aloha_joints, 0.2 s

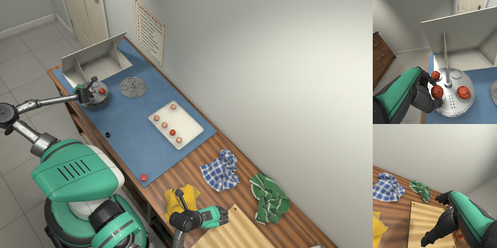R joints 106 98 -49 134 -102 98 -127, 378 -387 304, 21 -11 -97, 88 -41 24, 96, tips 15 -12 123, 21 106 124, 4 106 125, -13 107 122, -28 104 102. L joints 64 122 -54 132 63 -84 135, 349 549 139, 41 11 -90, 26 -97 1, 20, tips 15 -22 124, 15 -69 125, 6 -44 65, -10 -42 57, -21 -41 52. Torso joints 206. Base. Camera 67 -382 1354, 42 31 -85, 74 -66 13
[1.109, 2.127, -0.938, 2.310, 1.093, -1.461, 2.357, 0.21, 0.015, -0.022, 0.124, 0.015, -0.069, 0.125, 0.006, -0.044, 0.065, -0.010, -0.042, 0.057, -0.021, -0.041, 0.052, 1.858, 1.719, -0.861, 2.338, -1.772, 1.704, -2.214, 1.00, 0.015, -0.012, 0.123, 0.021, 0.106, 0.124, 0.004, 0.106, 0.125, -0.013, 0.107, 0.122, -0.028, 0.104, 0.102, 0.206, 0.000, 0.000, 0.000]

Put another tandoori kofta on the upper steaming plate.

[1.109, 2.127, -0.937, 2.310, 1.093, -1.462, 2.356, 0.05, 0.015, -0.028, 0.123, 0.015, -0.063, 0.124, 0.006, -0.044, 0.066, -0.010, -0.042, 0.058, -0.021, -0.041, 0.053, 1.858, 1.719, -0.861, 2.338, -1.772, 1.704, -2.214, 1.00, 0.015, -0.012, 0.123, 0.021, 0.106, 0.124, 0.004, 0.106, 0.125, -0.013, 0.107, 0.122, -0.028, 0.104, 0.102, 0.206, 0.000, 0.000, 0.000]
